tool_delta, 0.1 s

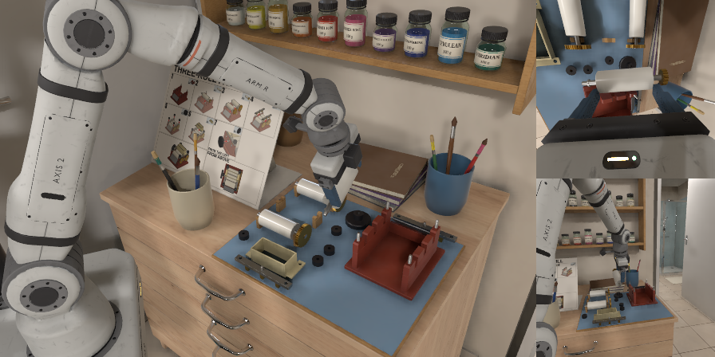R 121 543 766, 25 92 30, 50 -39 77, 93. Camera 722, -4 57 82, 100 7 0

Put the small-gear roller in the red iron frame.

R478500496497499468490
